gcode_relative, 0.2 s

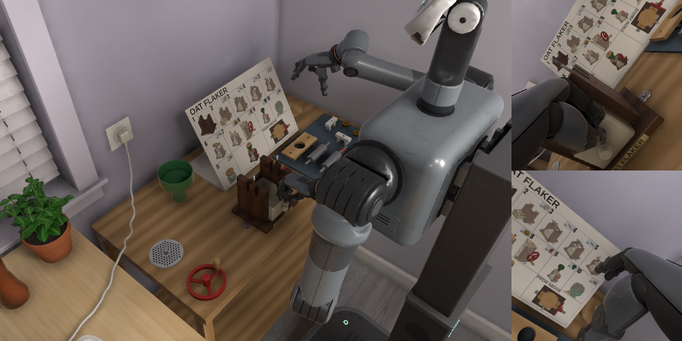R 562 -311 270, 15 1 -99, 99 8 15, 96, tips 17 -13 122, 29 106 123, 6 107 125, -13 40 67. L 395 -11 77, 36 24 -90, -93 10 -34, 0, tips 17 -41 123, 24 -56 124, 6 -54 125, -14 -43 57. Base. Camera -179 725 1090, 50 -52 -69, -72 -69 0

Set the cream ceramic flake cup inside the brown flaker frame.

T2 G91 G1 X4.6 Y0.7 Z-2.0
M100 (base) -0.1 0.0 0.0
